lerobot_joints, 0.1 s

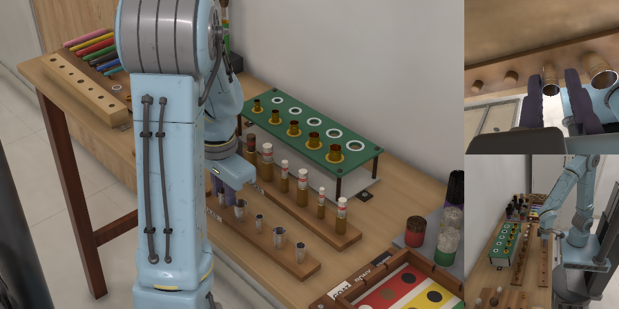R joints -38 9 6 132 -14 46 33, 305 230 43, 0 0 -100, 0 -100 0, 23. Torso joints 403. Base. Camera -193 -477 765, 48 64 -60, 78 -63 -5
{"j1.pos": -37.7, "j2.pos": 8.8, "j3.pos": 6.2, "j4.pos": 131.6, "j5.pos": -13.9, "j6.pos": 46.3, "j7.pos": 33.3, "grip.pos": 32, "t1.pos": 403.4, "forward.pos": 0.0, "left.pos": 0.0, "turn_left.pos": 0.0}

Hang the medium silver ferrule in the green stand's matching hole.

{"j1.pos": -37.7, "j2.pos": 8.8, "j3.pos": 6.2, "j4.pos": 131.6, "j5.pos": -13.9, "j6.pos": 46.3, "j7.pos": 33.3, "grip.pos": 15, "t1.pos": 403.4, "forward.pos": 0.0, "left.pos": 0.0, "turn_left.pos": 0.0}
